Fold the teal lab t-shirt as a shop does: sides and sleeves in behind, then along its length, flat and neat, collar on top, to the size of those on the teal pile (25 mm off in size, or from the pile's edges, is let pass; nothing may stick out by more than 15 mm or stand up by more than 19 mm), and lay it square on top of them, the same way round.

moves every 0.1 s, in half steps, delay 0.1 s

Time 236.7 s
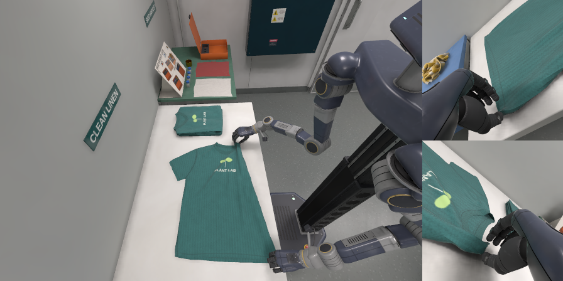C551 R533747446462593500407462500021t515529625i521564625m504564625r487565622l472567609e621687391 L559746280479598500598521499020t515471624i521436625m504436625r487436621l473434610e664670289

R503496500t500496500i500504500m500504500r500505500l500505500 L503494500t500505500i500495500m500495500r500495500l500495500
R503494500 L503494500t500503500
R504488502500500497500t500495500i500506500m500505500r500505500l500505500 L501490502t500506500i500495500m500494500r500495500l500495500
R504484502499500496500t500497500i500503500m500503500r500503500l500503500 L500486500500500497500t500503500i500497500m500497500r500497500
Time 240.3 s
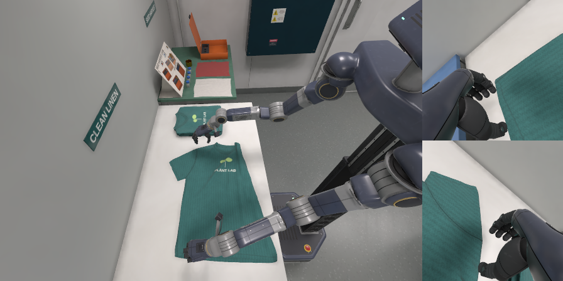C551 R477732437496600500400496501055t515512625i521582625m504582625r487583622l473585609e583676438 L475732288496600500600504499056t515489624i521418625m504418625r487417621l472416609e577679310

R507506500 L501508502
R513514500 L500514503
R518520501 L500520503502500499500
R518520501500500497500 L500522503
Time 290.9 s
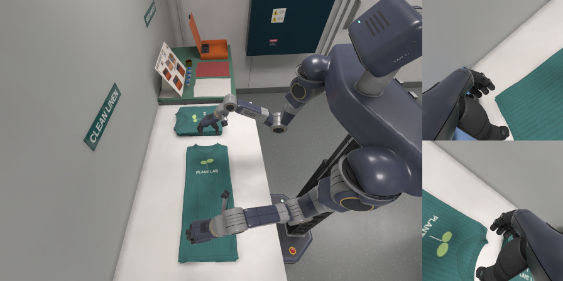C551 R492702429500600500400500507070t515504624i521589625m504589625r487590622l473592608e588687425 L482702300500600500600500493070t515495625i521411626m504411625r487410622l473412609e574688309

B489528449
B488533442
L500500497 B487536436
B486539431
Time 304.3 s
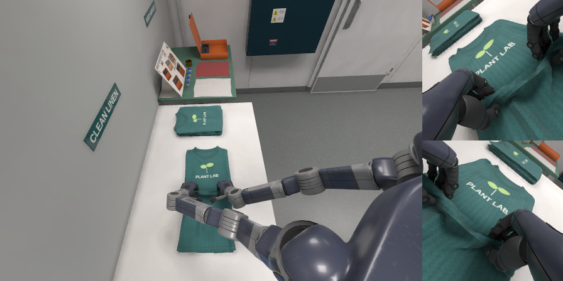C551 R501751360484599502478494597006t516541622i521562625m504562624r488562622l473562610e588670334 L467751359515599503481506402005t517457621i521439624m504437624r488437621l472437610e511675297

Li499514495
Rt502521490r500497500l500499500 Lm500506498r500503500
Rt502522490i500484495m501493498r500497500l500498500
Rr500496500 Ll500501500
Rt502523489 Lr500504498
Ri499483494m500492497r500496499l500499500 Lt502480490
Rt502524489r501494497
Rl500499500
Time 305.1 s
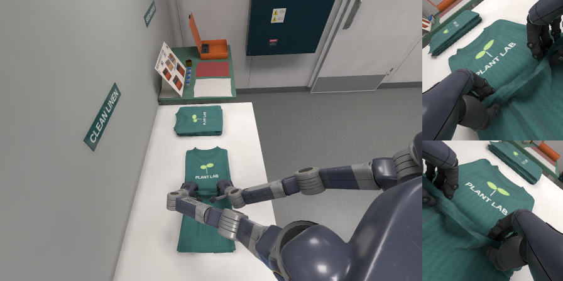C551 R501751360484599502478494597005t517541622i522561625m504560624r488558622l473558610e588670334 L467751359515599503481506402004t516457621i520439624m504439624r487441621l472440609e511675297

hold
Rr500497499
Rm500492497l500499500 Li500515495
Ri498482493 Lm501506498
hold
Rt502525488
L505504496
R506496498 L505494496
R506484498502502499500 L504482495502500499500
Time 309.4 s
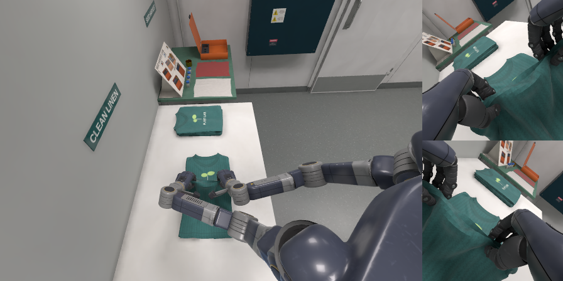C551 R502718360484598516478481596004t516541623i520562626m504559625r488556621l472557610e594671342 L467718359516597517481520404003t517457622i521439626m505440625r487442620l472443609e520679296

R503456498507500500500e493490510 L504456499507500500500
R503450498507500500500e491486512 L503450498507500500500
R503444498508502501500e492488509 L500446497508500501500
R503440498510502500500e490488507 L503440498508500501500
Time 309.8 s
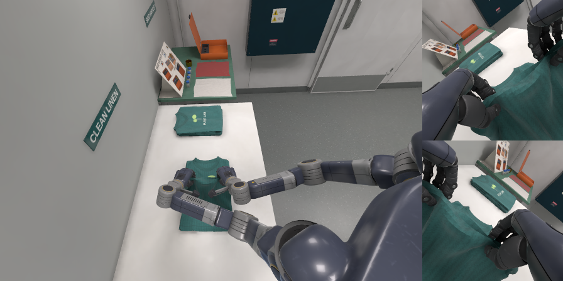C551 R502710359484597520478477595004t516541622i520562626m504559625r488556621l472557610e593670343 L467710359516597521481524405003t517457622i520439626m505439625r487442620l472443609e521679297

R502438499510500500500e489486508 L503436498508500501500
R502434496510500500500e487482510 L503434498510500500500
R503432498510500500500 L503432498510500500500
R503430498510500500500 L503430498510500500500
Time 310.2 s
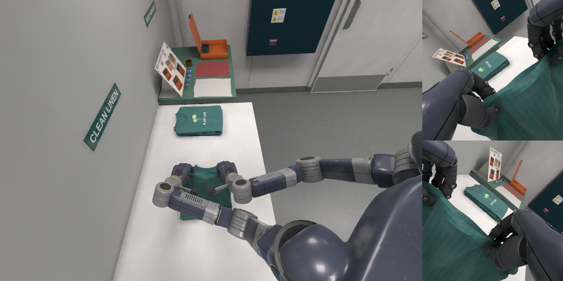C551 R502696359484595527478470593004t516541622i520562626m504559625r488556621l472557610e590667345 L467696359515595528481530407003t517457622i520439626m505439625r487442620l472443609e520677298

R503430498510500500500i500481493m501492497 L503430498510500500500
R502430496510500500500 L503432498510500500500
R503432498510500500500l500499500 L502432499510500500500
R503434498510500500500 L502434496509500498500
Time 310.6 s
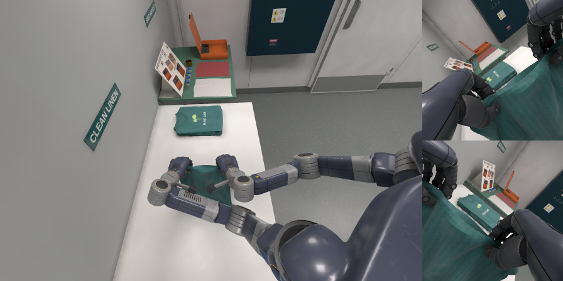C551 R502681359484593534478463590004t517542622i520562626m504559625r488556621l472557610e587662347 L467681359515593535481537409003t517457622i520439626m505439625r487442620l472443609e518675301

R502436499510500500500r500497499 L502436496510500500500e487478522
R503440498508500501500 L503440498510500500500
R503444498508500501500 L504442499507500500500
R503448498508500501500e484474509 L503448498507500500500
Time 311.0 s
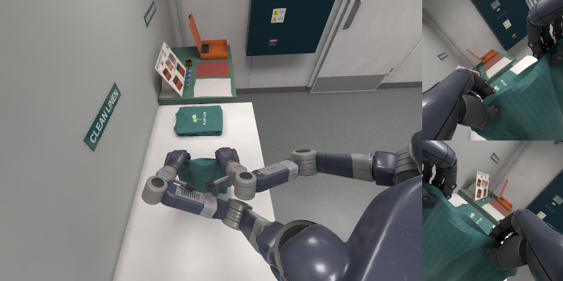C551 R502667359484590540478457587004t517542622i520562626m504559625r488556621l472556610e583658348 L467667359515590542481544412003t517456622i520439626m505439625r487442620l472443609e515671305

R503454498507500500500r500497499 L503454498507500500500
R504462499506500501500 L503460498506500501500
R503470498506500501500 L503468498506500501500
R503482498 L504482499e492496496
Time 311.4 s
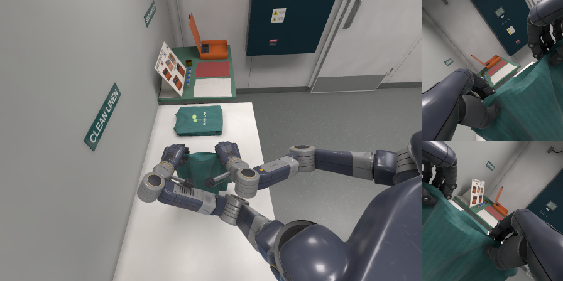C551 R502657359484588545478452585004t517542622i520562626m504559625r488556621l472556610e580653349 L467657359515588546481548414002t517456622i520439626m505439625r487442620l472443609e513668308

Rt502524488r501497499
L502498499
hold
hold
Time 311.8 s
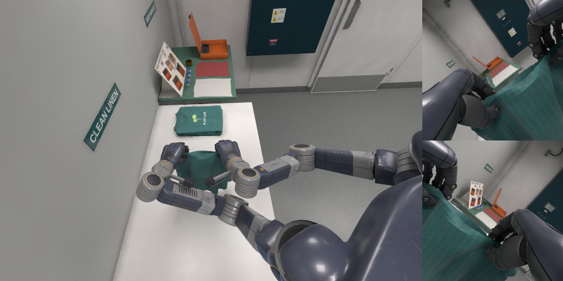C551 R502655359484587546478451584004t517542622i520562626m504559625r488555621l472556610e580652349 L467655359515587547481549415002t517456622i520439626m505439625r487442620l472443609e512667307

L504498499
R504498499
hold
hold
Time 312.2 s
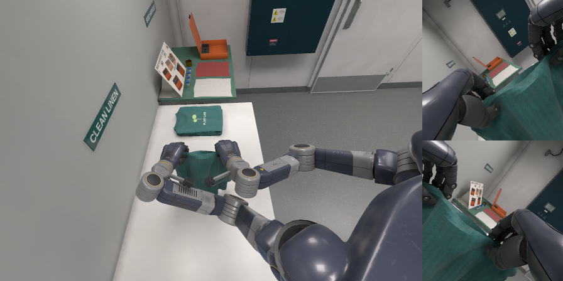C551 R502655359484587546478451584004t517542622i520562626m504559625r488555621l472556610e580652349 L467655359515587547481549415002t517456622i520439626m505439625r487442620l472443609e512667307

hold
B502497502
B504492506
B506487510
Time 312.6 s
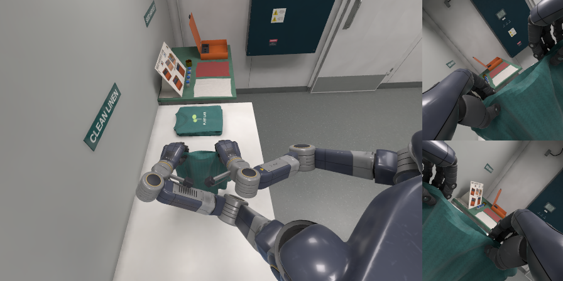C551 R502655359484587546478451584004t517542622i520562626m504559625r488555621l472556610e580652350 L467655359515587547481549415002t517456622i520439626m505439625r487442620l472443609e512667308

B508483512
B511478515
B513474519
B515470522
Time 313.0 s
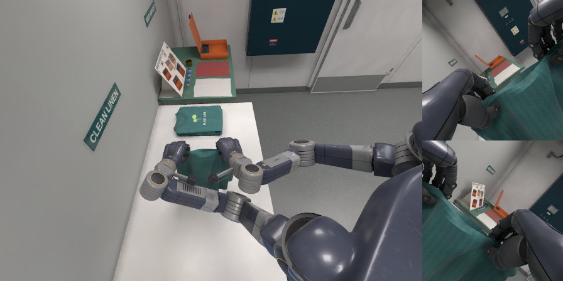C551 R503655362482587546475451583004t517542622i520562626m504559625r488555621l472556610e582652356 L469655361513587547484549414003t517456622i520439626m505439625r487442620l472443609e516667311

B518466525
B520463527
B521459530
B523455533
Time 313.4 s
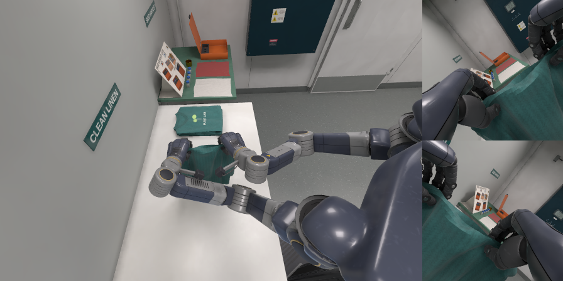C551 R506655369478587544468451581004t517542622i520562626m504559625r488555621l472556610e585652368 L471655364510587548491549413003t517456622i520439626m505439625r487442620l472443609e522667319

Rr500497499 B525452535
B527450537
B529447539
Rr500497499 B530444541
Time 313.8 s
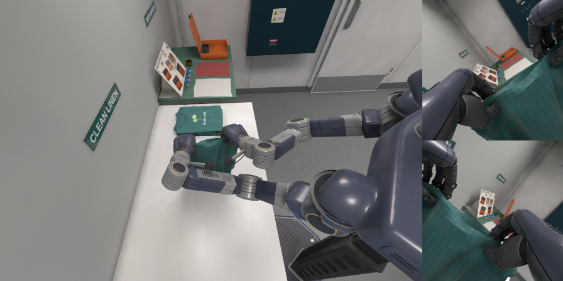C551 R509655378474587542460451577004t518542622i520562626m504559625r488555621l472556610e587652386 L475655370504587549500549413003t516456622i520439626m505439625r487442620l472443609e530667330

B531442543
B532441545
Rr500497499 B533439545
B534437546
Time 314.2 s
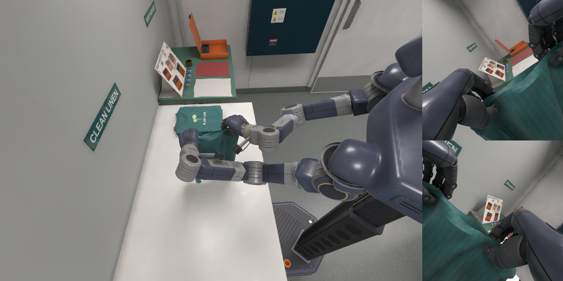C551 R510655390468587538450451571003t518542622i520562626m504558625r488554621l472556610e587652408 L478655377498587549512549414003t516456622i520439626m505439625r487442620l472443609e538667345

Ri500480493 B534436547
Rr501497499 B535436548
B535436548
Rt500525488i499480492m500492497 B535436548
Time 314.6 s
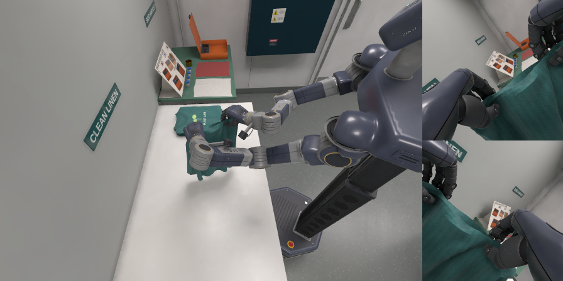C551 R511655404463587533440451564003t519542622i521562626m504558625r488553621l472556610e584652433 L480655387491587548524549416003t516456622i520439626m505439625r487442620l472443609e544667363

Rl500499500 B535436547
B535436547
Rr500498499 B534437547
Ri500479492 B533439546
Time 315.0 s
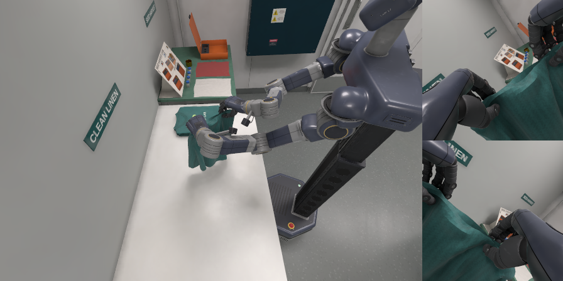C551 R509655417459587527432451554003t520542623i520562626m504557625r488552621l472555610e577652457 L481655396484587547536549421003t515456622i521439626m505439625r487442620l472443609e548667382

B532440544
Rt499526487 B531442543
B530444542
B529446540
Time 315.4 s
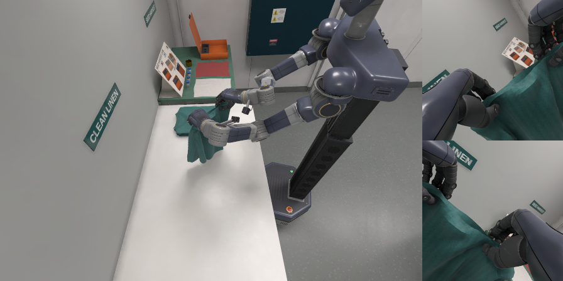C551 R505655430456587521425451544003t521542623i522561626m504557625r488552621l472555610e567652478 L481655405477587544547549426003t515456622i521439626m505439625r487442620l472443609e549667400

B527449538
Rm500492496 B526452536
Rl500499500 B524455533
B522458531
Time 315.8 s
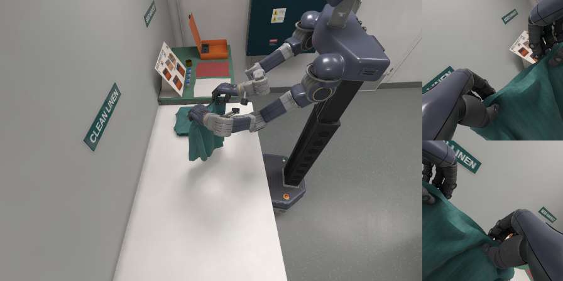C551 R501655440453587516420451535002t521542623i522561626m504557625r488552621l472555610e557652495 L479655412472587541555549432003t515456622i521439626m505439625r487442620l472443609e548667415

B520461528
B518465526
B515469523
Rm501493497 B513473519
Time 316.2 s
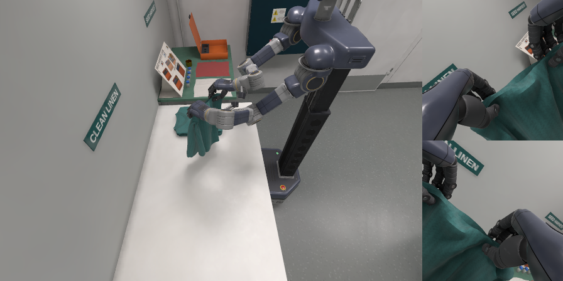C551 R497655447452587511417451528002t522542623i522561626m503556625r488552621l472554610e548652507 L478655417469587538561549438003t515457622i521439626m505439625r487442620l472443609e546667427

B511478516
B509482513
B507486510
B505491507
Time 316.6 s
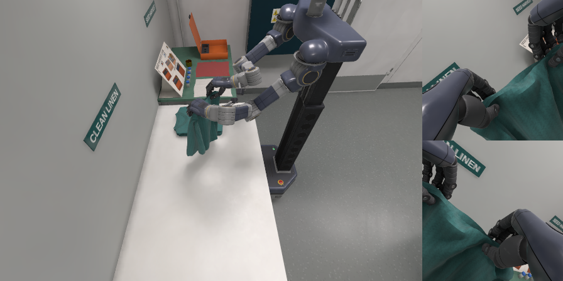C551 R494655451452587509416451523002t522542623i522561626m504556625r488552621l472554610e541652514 L477655421467587536564549441003t515457622i521439626m505439625r487442620l472443609e544667435

B503496504
hold
hold
hold
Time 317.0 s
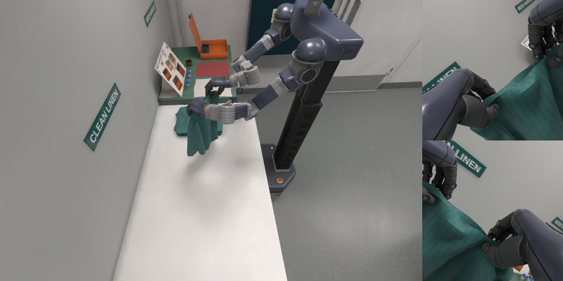C551 R493655452452587508416451522002t522542623i522561626m504556625r488552621l472554610e540652515 L477655421467587536565549442003t515457622i521439626m505439625r487442620l472443609e543667435

hold
hold
hold
hold
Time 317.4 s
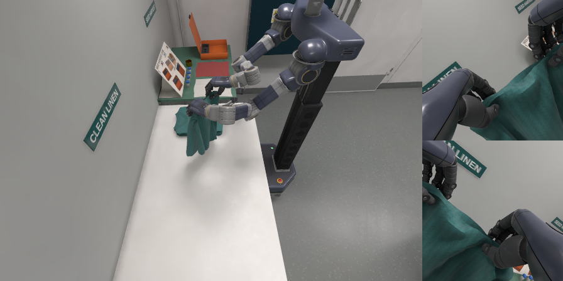C551 R493655452452587508416451522002t522542623i522561626m504556625r488552621l472554610e540652515 L477655421466587536565549442003t515457622i521439626m505439625r487442620l472443609e543667435

hold
hold
hold
hold
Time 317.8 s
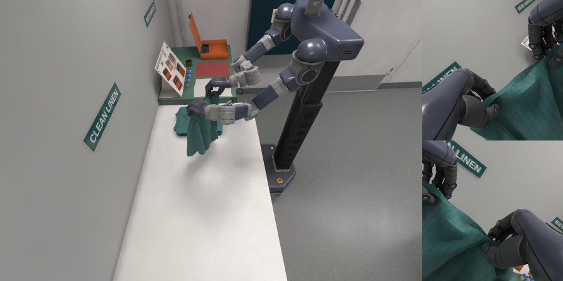C551 R493655452452587508416451522002t522542623i522561626m504556625r488552621l472554610e540652515 L477655421467587536565549442003t515457622i521439626m505439625r487442620l472443609e543667435

hold
hold
hold
hold
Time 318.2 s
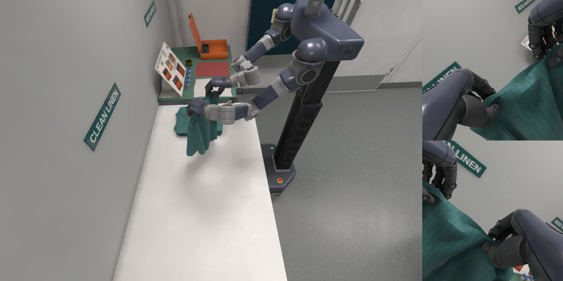C551 R493655452452587508416451522002t522542623i522561626m504556625r488552621l472554610e540652515 L477655421467587536565549442003t515457622i521439626m505439625r487442620l472443609e543667435

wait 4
R496498511500498500500 L498498511500498500500
R490498520 L495498519
R486498528499496498500 L491498524497496500500
R483498531499494498500 L488496527497494500500
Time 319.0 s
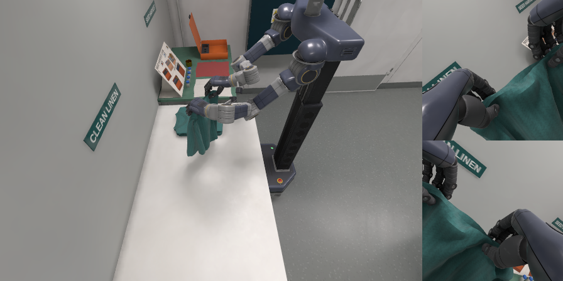C551 R492655453452587508415451521002t522542623i522561626m504556625r488552621l472554610e540652517 L476655423466587536565549442003t515457622i521439626m505439625r487442620l472443609e544668436

R481498532 L487498530500494500500
R480498533500494500500 L487498530500494500500
R477498535498494501500 L486498531500494500500
R475498537498494501500 L483498533500494500500
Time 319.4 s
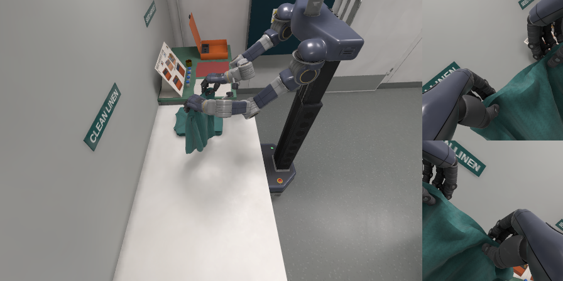C551 R487655460452588506414452518002t522542623i522561626m504556625r488552621l472554610e538655524 L472655428465588534568548445003t515457622i521439626m505439625r487442620l472443609e545669440

R475498539500492500500 L479498536500492500500
R471498542500492500500 L479498536500492500500
R470498543500494500500 L479498539498492501500
R469500541499494498500e497502545 L477498540498492501500
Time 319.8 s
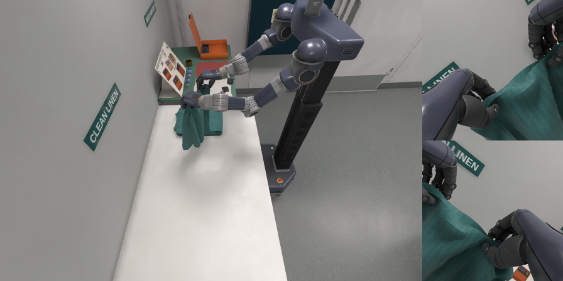C551 R480655469452588502413452513002t522542623i522561626m504556625r488551621l472554610e538658535 L467655436464588532571548449003t514457622i521439626m505439625r487442620l472443609e546670445

R467498543499492498500 L476498538499492498500
R465498544500492500500 L475498539499492498500
R463498543500492500500 L473496541500492500500
R461498545499492498500 L471496542500492500500
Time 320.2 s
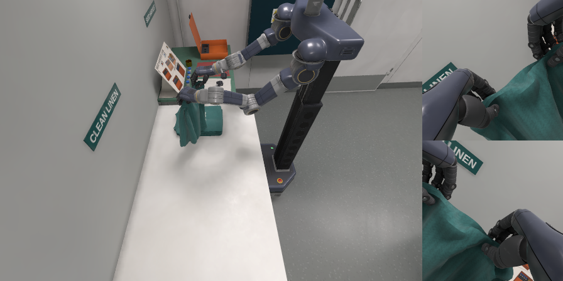C551 R473655477453588500412453509002t522542623i522561626m504556625r488551621l472554610e538658543 L461655444463588529574547452003t514457622i521439626m505439625r487442620l472443609e547670448

R461498545499492498500 L470498540500492500500
R461500545499492498500 L470498540500490500500
R460500543500492500500 L470498540500490500500
R457498543500492500500 L469498541497492500500e493488523
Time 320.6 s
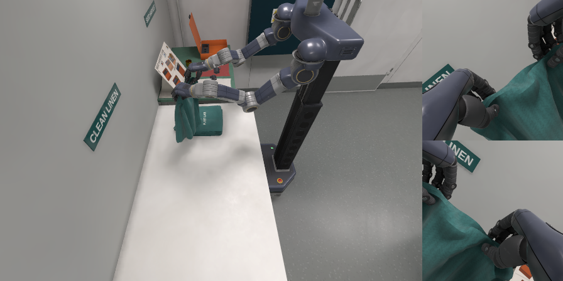C551 R463655486454589497411454503002t522542623i522561626m504556625r488551620l472554610e539659551 L454655452462589527578546457003t514457622i521439626m505439625r487442620l472443609e547669452

R457498543499492498500 L467498540497492500500e491484524
R457498543499492498500 L467498540500492500500
R457498543500492500500e497486530 L467498540500492500500
R456498541500492500500 L466498538500490500500
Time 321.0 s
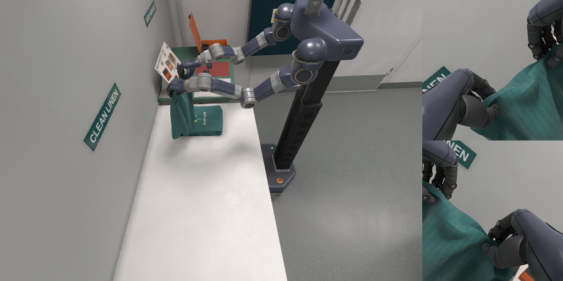C551 R452656496455589493411455497002t523542623i522561626m504556625r488551620l472554610e539657559 L445655462462589524581545462003t514457622i521439626m505439625r487442620l472443609e545665458

R456498541499492498500 L465498537500490500500
R455498540499492498500 L466498538500492500500
R455498540500492500500 L465500537499492498500
R452500539500492500500 L462500536499492498500
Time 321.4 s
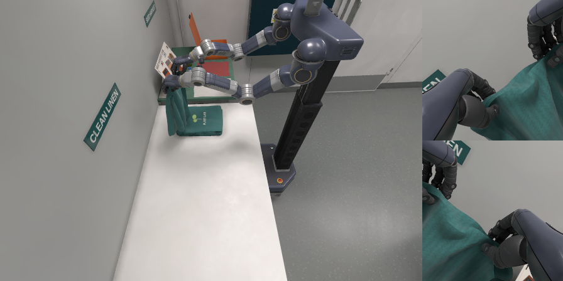C551 R443656504457590491410456493002t523542623i522561626m504556625r488551620l472554610e539655563 L438655470461590521583544467003t514457622i521439626m505439625r487442620l472443609e543662460

R450500540499492498500 L461500537500492500500
R451502538499492498500 L461502537500492500500
R453502534500492500500 L461502535500492500500
R456502531500492500500 L465504529500492500500
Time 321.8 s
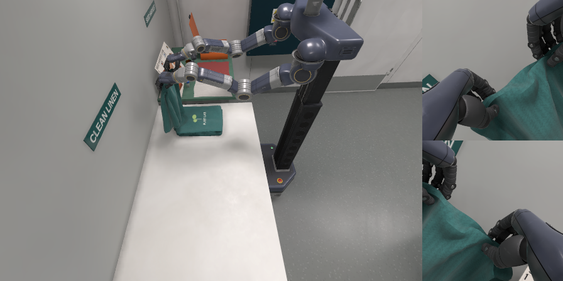C551 R431656513459590488410457487001t523542623i522561626m504556625r488551620l472554610e536650565 L428656478461590519586543472003t514457622i521439626m505439625r487442620l472443609e539656463

R459504526499494498500e483466498 L468506524500492500500
R463506521499496498500 L470506520500494500500
R468510517500496500500 L474508515502496499500
R472516513500496500500 L477516510500496497500
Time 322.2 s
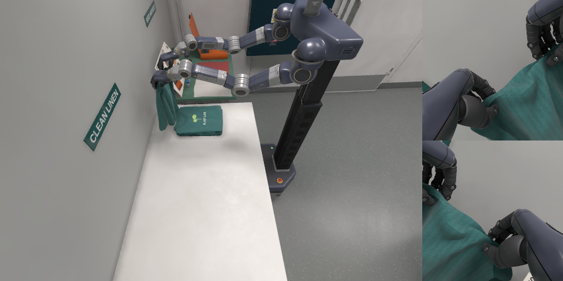C551 R421658519461591485411459483001t523542623i522561626m504556625r488551620l472554610e533644564 L420658485461591517588542476003t514457622i521439626m505439625r487442620l472443609e535649464

R479528509500496497500 L480528507499496498500
R482536506 L485536507
R490538503 L494540502502498499500
R500538500500500497500 L500536500500498497500
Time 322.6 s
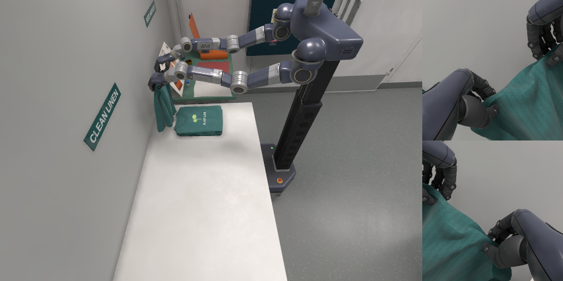C551 R415664522463591484410460480001t523542623i522561626m504556625r488551620l472554610e531641560 L415664487463591516589540478003t514457622i521440626m505439625r487442620l472443609e533645463

R507534500 L506532498
R509530498500500497500 L509528498500500497500
R512526499500500497500 L512528499
R513524498500500497500 L513524498500500497500
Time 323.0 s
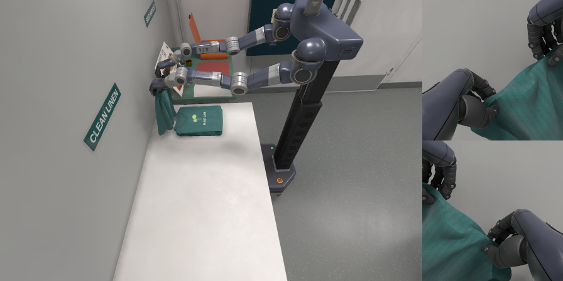C551 R415673522464592485410462480001t523542623i522561626m504556625r488551620l472554610e531643559 L415672487465592516590538479003t514457622i521440626m505439625r487442620l472443609e533646462

R512514499500500497500 L510514497
hold
L504498499
R504496499
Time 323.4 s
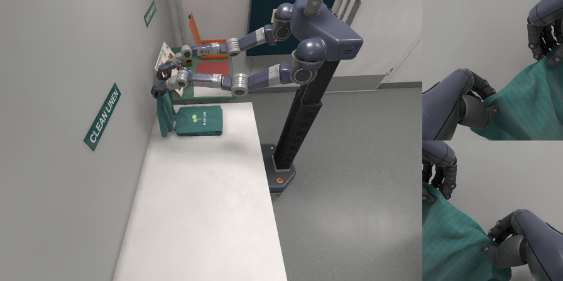C551 R416676522466593485409463480001t523542623i522561626m504556625r488551620l472554610e532645559 L416676487466593516590537479003t514457622i521440626m505439625r487442620l472443609e534648462

hold
hold
R506496498 L505496496
R506496495 L506496495
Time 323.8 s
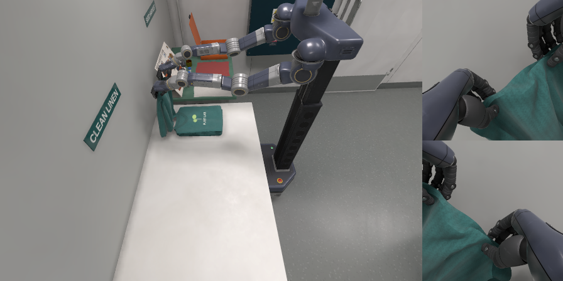C551 R416676522466593485409463480001t523542623i522561626m504556625r488551620l472554610e532645559 L416676487466593516590537478003t514457622i521440626m505439625r487442620l472443609e534648462

hold
hold
R506496498
hold
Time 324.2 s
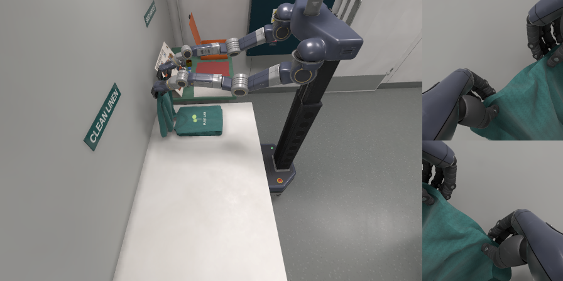C551 R416676521466593485409464480001t523542623i522561626m504556625r488551620l472554610e532645558 L416676487466593516590537479003t514457622i521440626m505439625r487442620l472443609e534648462

hold
hold
hold
R514498499 L513498498499500498500
R524500499499500498500 L526500498
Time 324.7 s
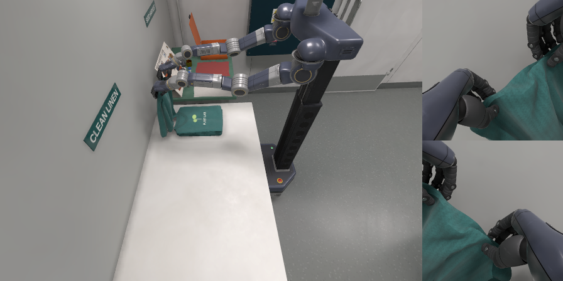C551 R416676521466593485409463480001t523542623i522561626m504556625r488551620l472554610e532645559 L416676486466593516591537478003t514457622i521440626m505439625r487442620l472443609e534648462

R532502499 L532502499500500497500
R533502500500500497500 L532502499
R534506499 L534504499500500497500
R534506499500500497500e513514518 L534508499
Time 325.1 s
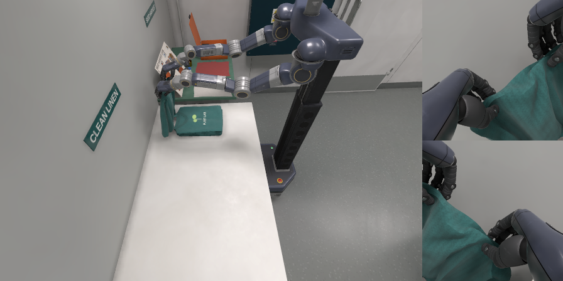C551 R423677521467593484408465481001t523542623i522561626m504556625r488551620l472554610e536651563 L423677487468593516591535478003t514457622i521440626m505439625r487442620l472443609e539655464

R535510496e512512519 L533510497500500497500
R536512498499498496500e515516513 L536512498499500496500e520520510
R537514499501498494500 L536514498499500496500
R537518499501500494500 L537518499501500494500
